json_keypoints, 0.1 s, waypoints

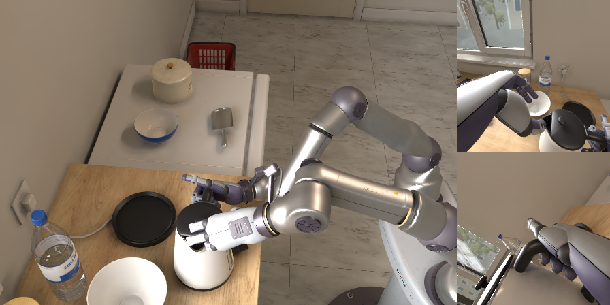R 723 -19 1063, 64 76 9, 77 -64 -2, 0, tips 71 106 86, 22 32 74, 6 26 65, -11 23 56. L 685 146 1224, 24 -52 -82, -95 -31 -8, 48, tips 17 -19 137, 25 -84 138, 6 -84 138, -11 -30 89. Camera 724 759 2115, -8 -68 -73, -99 12 0
{"right": {"points": [645.6, -110.6, 1052.0, 715.0, -12.8, 1062.8, 730.3, -25.7, 1062.4], "thumb": [70.5, 106.4, 86.0], "index": [22.4, 31.9, 73.9], "middle": [5.5, 26.4, 65.3], "ring": [-10.9, 22.9, 56.4]}, "left": {"points": [656.2, 208.4, 1322.1, 652.6, 135.0, 1221.3, 717.3, 156.2, 1226.7], "thumb": [16.8, -19.0, 137.1], "index": [25.5, -83.9, 137.7], "middle": [5.5, -83.6, 137.5], "ring": [-10.9, -30.4, 88.6]}}

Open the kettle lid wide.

{"right": {"points": [645.5, -107.4, 1049.9, 715.3, -9.4, 1052.9, 730.6, -22.3, 1052.9], "thumb": [70.0, 105.5, 87.5], "index": [22.4, 33.3, 68.4], "middle": [5.5, 29.1, 60.5], "ring": [-10.9, 25.9, 52.2]}, "left": {"points": [656.5, 208.2, 1322.4, 652.4, 135.1, 1221.4, 717.4, 156.4, 1226.6], "thumb": [17.0, -18.7, 137.1], "index": [25.3, -83.3, 137.5], "middle": [5.5, -83.2, 138.0], "ring": [-10.9, -30.9, 88.5]}}
